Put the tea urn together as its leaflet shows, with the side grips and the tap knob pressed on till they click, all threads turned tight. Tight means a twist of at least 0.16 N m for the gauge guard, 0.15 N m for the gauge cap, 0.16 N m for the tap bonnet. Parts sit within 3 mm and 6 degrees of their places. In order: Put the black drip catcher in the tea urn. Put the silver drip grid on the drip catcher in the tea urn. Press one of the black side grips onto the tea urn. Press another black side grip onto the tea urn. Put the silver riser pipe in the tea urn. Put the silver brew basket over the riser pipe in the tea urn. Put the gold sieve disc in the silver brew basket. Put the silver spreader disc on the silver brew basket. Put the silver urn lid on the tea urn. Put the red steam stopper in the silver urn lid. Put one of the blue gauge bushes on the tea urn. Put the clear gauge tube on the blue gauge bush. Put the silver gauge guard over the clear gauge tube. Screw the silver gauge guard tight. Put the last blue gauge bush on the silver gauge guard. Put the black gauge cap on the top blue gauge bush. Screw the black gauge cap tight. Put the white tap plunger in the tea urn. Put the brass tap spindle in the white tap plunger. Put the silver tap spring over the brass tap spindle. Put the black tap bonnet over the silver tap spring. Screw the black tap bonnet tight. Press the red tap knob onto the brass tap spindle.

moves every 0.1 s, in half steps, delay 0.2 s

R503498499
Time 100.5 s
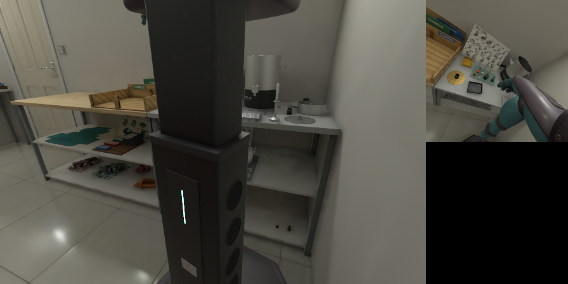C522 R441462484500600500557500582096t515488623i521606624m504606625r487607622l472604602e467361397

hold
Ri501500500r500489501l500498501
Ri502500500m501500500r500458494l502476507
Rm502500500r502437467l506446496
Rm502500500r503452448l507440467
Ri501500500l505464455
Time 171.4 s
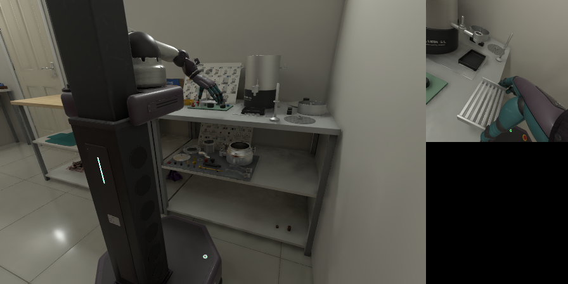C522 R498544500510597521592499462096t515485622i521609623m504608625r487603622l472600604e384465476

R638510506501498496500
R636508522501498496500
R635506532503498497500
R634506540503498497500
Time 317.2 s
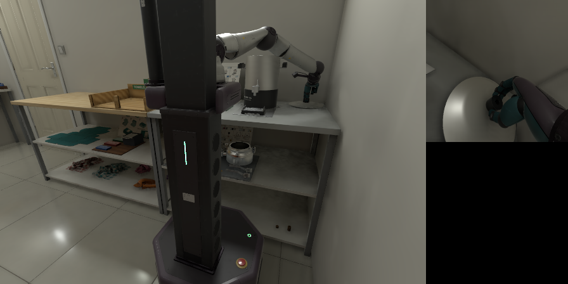C522 R646556566506599516536483592027t515527624i523569625m506569625r490540562l479540556e560476504

hold
R498486499r500501497l500501498
R498466499
R498436499
R498402499t502527491r500501499l500501498
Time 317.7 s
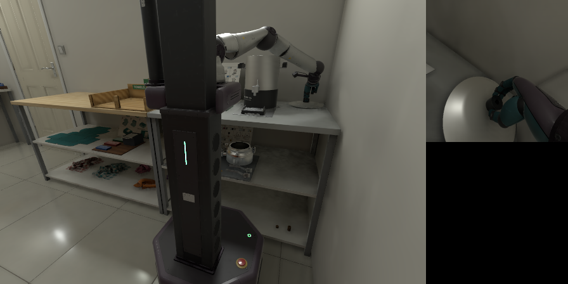C522 R646555566506599516536483592027t515527624i523569625m506569625r490540558l478540553e560475504

R497376497
R497360497e477440498
R496352499r499501499
R498350499
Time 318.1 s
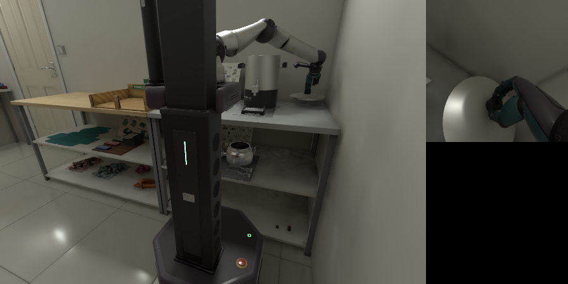C522 R646540566506599516536483592027t516526624i523569625m506569625r490541557l478542551e558468503

R498350499
R499350497
R497350497
R495350496
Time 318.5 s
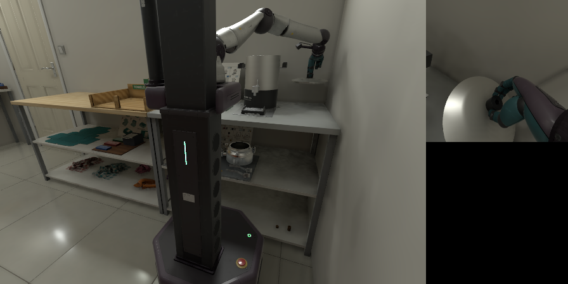C522 R646516566506599516536483592027t515526624i523569625m506568625r490542556l478542551e554458502

R487352500
R475354504e497476484
R452366509
R423384515
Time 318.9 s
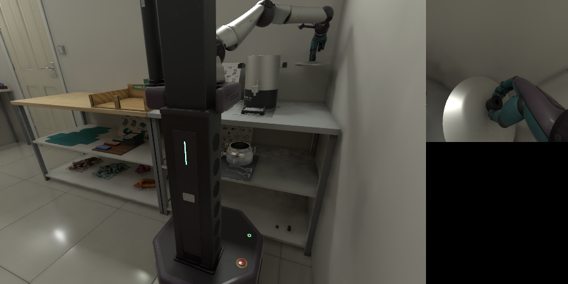C522 R646492566506599516536483592027t515526624i523569625m506568625r490542556l478542551e554452498

R395412523
R374444526
R366470527e369422522
R366488527e374434515
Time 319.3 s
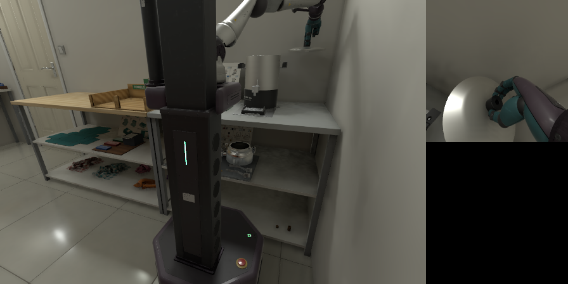C522 R634474569506598516536483592027t515526624i523569625m506568625r490542556l478542551e546443499

R384494523e396450508
R412496516
R444498508
R471498503
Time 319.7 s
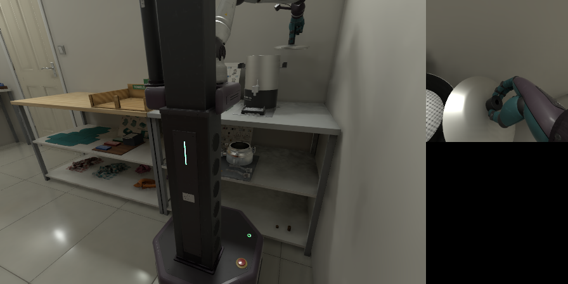C522 R613472573506598516536483592027t515526624i523569625m506568625r490542556l478542551e525431501

hold
hold
hold
B499501500
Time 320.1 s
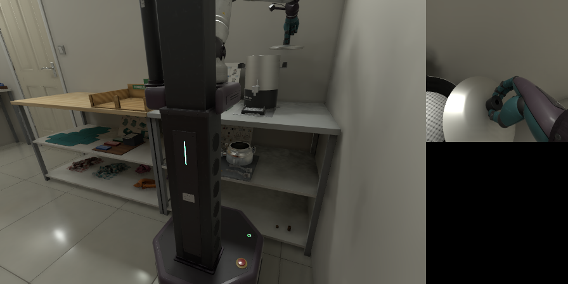C522 R608472574506599516536483592027t515526624i523569625m506568625r490542556l478542551e519428501

B495508500
B489520500
B481534500
B476543500
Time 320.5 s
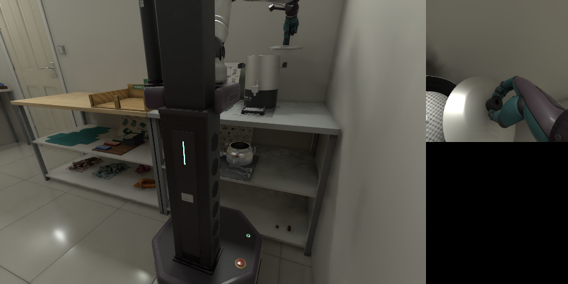C522 R606473574506599516536483592027t515526624i523569625m506568625r490542556l478542551e517428500

B474547500
Rt501528490r500501500 B475544500
B479537500
B486525500
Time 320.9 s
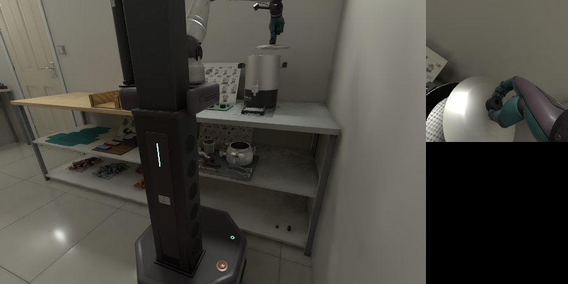C522 R584472571506599516536483592027t515526624i523569625m506568625r490542556l478542551e498428497

B494511500
hold
R505500498499500502500
hold
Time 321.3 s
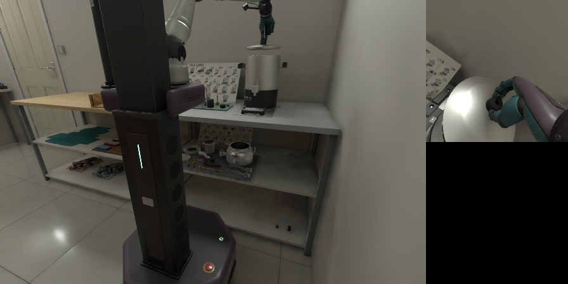C522 R573472570506599516536483592027t515526624i523569625m506568625r490543556l478542551e485428496

hold
hold
hold
hold
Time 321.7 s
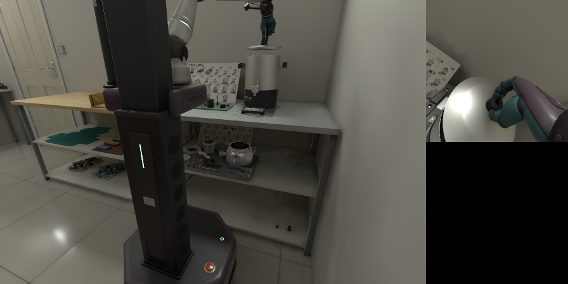C522 R574472570506599515536484592027t515526624i523569625m506568625r490543556l478542551e485428496

R499508496
R498520495
R498526495
R499524497
R499516497
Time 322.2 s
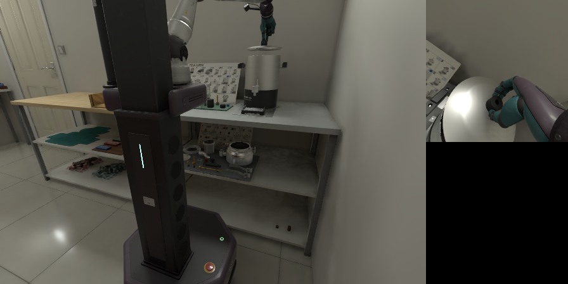C522 R574474569506599515536484592027t515526624i523569625m506568625r490543556l478542551e485428496

hold
hold
hold
hold
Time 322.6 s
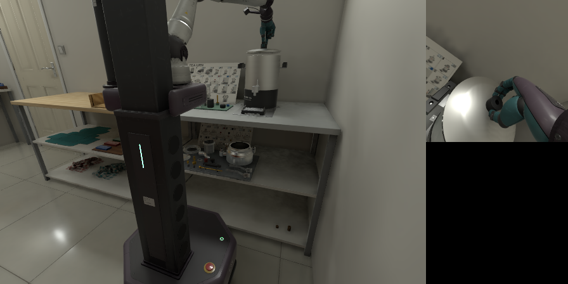C522 R574477569506599515536484592027t515526624i523569625m506568625r490543556l478542551e485428496

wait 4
R501498496
hold
hold
R501498498
hold
hold
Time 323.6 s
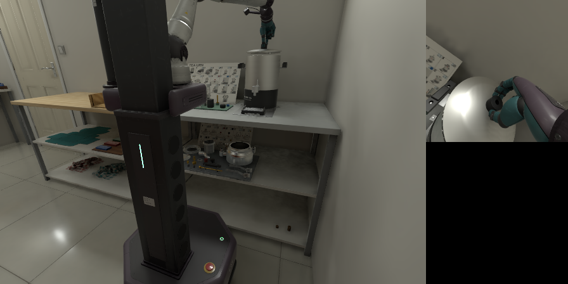C522 R574478569506599515536484592027t515526624i523569625m506568625r490543556l478542551e485428496

R499508497497500501500
R498516499t503528490
R500522500497498501500
R500520500
hold
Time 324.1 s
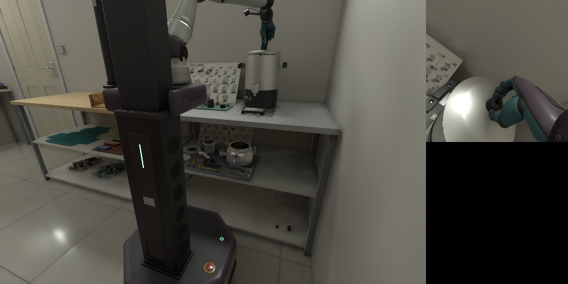C522 R574479569505599514536485592027t515526624i523569625m506568625r490543556l478542551e485429497

R499506497
hold
hold
hold
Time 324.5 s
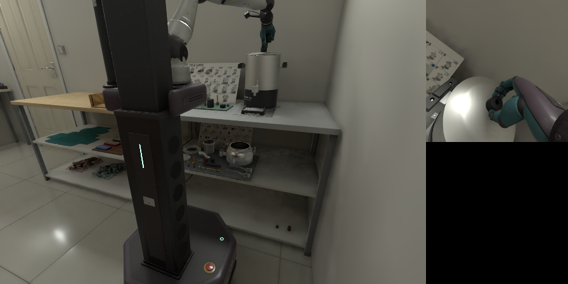C522 R574482569505599514535485592027t515526624i523569625m506568625r490543556l478542551e486429497

R499502497
R499506497
hold
hold
hold
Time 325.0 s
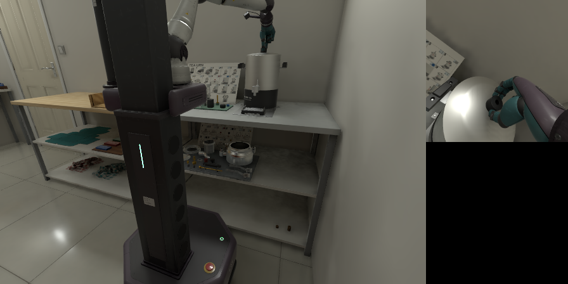C522 R574483569505599514535485592027t515526624i523569625m506568625r490543556l478542551e486429497

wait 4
R499500497t501514496i500493498m500493498
Rt500499500i500499500m500499500
Rt500498500i500502500m500502500
Rt500497500i499504500m500504500
Rt500490500i500510500m500510500r500499502l500499501
Rt500490500i500509500m500509500r500499504l501498505
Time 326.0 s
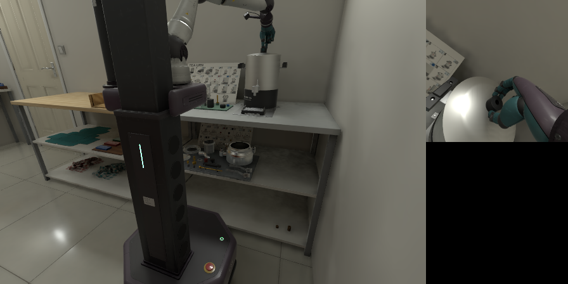C522 R574483569505599514535485592032t515524624i524571625m506570625r490543556l478542551e486429497

Rt500494500i500504500m500504500l500499504
Rr500499506l501498504
R501490498l501499504
R501476498t500501500r500499504l501500504
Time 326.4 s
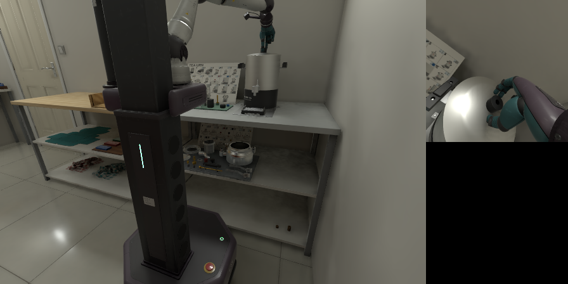C522 R574483569505599514535485592049t515515624i524579625m506579625r490542560l478540555e486429497

R501464498r500500502
R499458497r500500502
R499464497
R499476497
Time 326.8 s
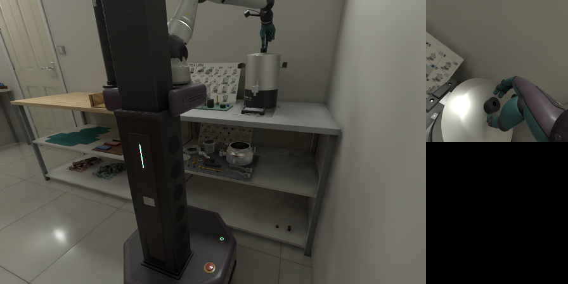C522 R574480570505599514535485592048t515515624i523579625m506578625r490541565l479539559e486429497

hold
hold
hold
hold
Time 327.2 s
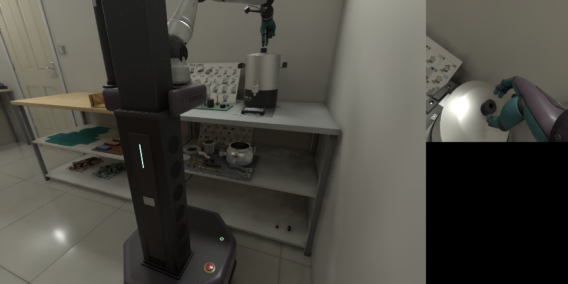C522 R574476569505599514535485592048t515515624i523579625m506578625r490541566l479539559e486429496

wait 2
Rt500499500i500501500m500499500
Rt500493501i498508502m499491497
Rt500484501i495517501m499474480
Rt500477499i494519499m500469461
Rt500480498i494517497m501479458
Rm501492473
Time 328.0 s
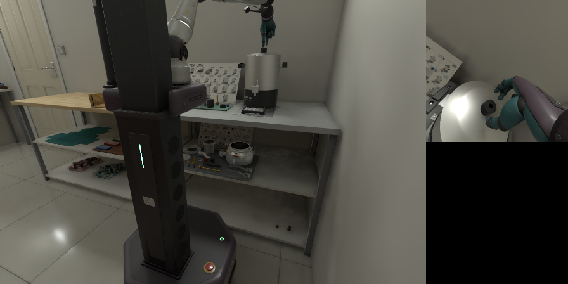C522 R574476569505599514535485592054t515508625i521588627m505565618r490541566l479539559e486429496

Rm501499490
Rm500500496
hold
R489500494t500516501i499489501
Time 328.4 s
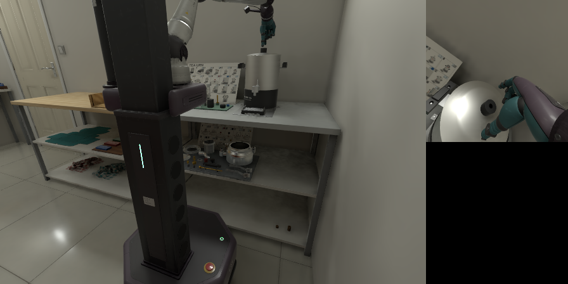C522 R574476569505599514535485592071t515488623i515605624m506543576r490541566l479539559e486429496

R474504491499496502500i500489502e479492499
R447508482499492504500t500514501i500486501
R419512472498488506500t500512500i500488500
R395518466497484508500t500514500i500490500
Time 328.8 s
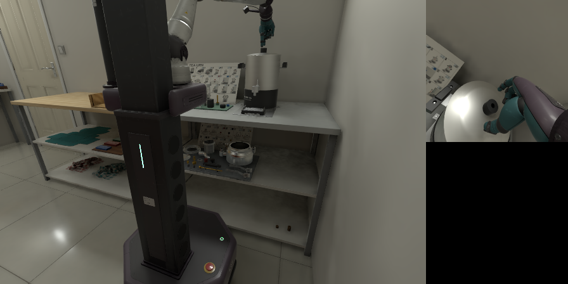C522 R572476569504599514534485593052t515503624i515595625m506544574r490541566l479539559e485428496

R380520460497482508500t500513500i500489500
R373522458497480508500t500510500i500488500
R371524457497480508500t500509500i500488500e435454437
R370524459497480509500t500509500i500488500
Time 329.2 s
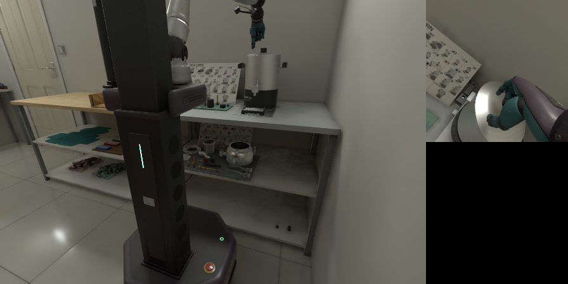C522 R555479564500599513527487596029t515518625i515579626m506544574r490541566l479539559e475421490

R370528461497480509500t501502499i501495499
R371534463495478509500t502512497i502486496m500500498r500500498l500500498
R373544469495478509500t500503499i500495499m501500500r500499500l500499500
R377554476495476509500t501511497i501488497m500500498r500500498l500500499
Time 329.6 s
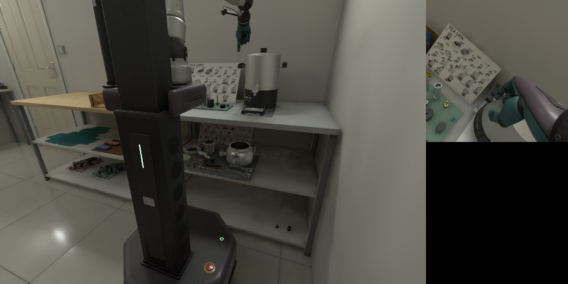C522 R534484557494599511516490598014t515526624i516567625m506544574r490541566l479539559e465413478

R383566484495478509500t501517494i502483494m500500497r500500497l501500498
R388578493495478509500t500498501i500502501m500500501r500500501l500500501e486498493
R396588502495478509500t499489504i498513504m500500502e488506515
R401596510495478509500i498513504l500500502e491514537
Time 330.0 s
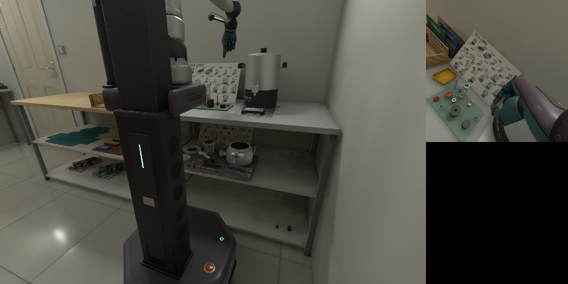C522 R513493553488599508504493600000t516540620i517551621m506544571r490540563l479539557e461409469

R410602515495478507500m500500501e495520551
R415606519495480507500e495526562
R417608520495480507500e497532569
R419608520495480507500e498538573
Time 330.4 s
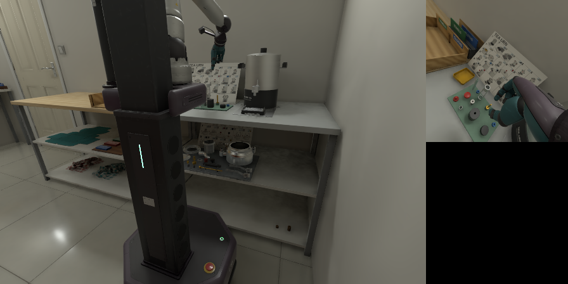C522 R497509555483599503492496600011t515528624i515565625m507544574r490540566l479539560e460411473

R419608520495480507500e499544576
R418608522497480508500e498550578
R418610522497480508500
R423606522497482508500
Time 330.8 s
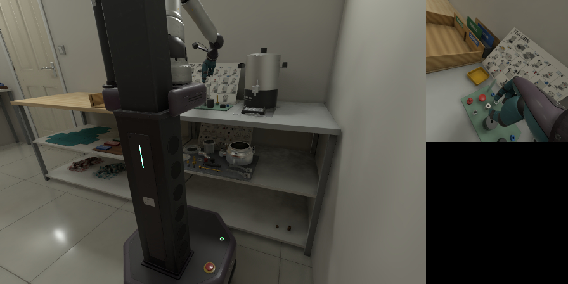C522 R483527559480598497480499598012t515528625i515565625m507544574r490540566l479539560e459417485

R428600519495482507500
R444588514496486505500
R466568507
R485546501
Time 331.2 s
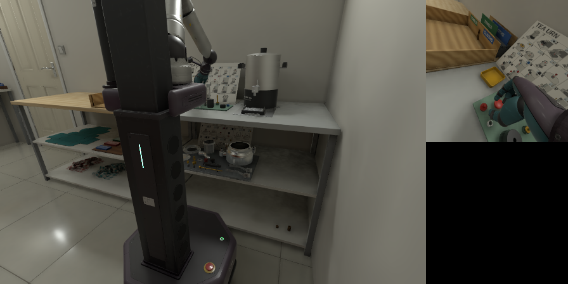C522 R471544562476597493470500595012t515528625i515565625m507544574r490540566l479539560e458426497

hold
hold
hold
R501500498
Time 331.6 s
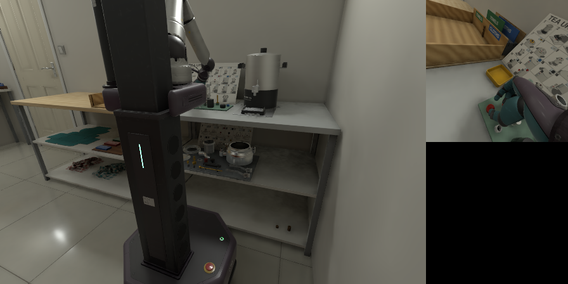C522 R467552563476597491468500595012t515528625i515565625m507544574r490540566l479539560e459431503

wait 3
R503512499e498512512
R503524497t499506500i500495500e502520520
R503532497e502526524
R503530499t500506500i501494500
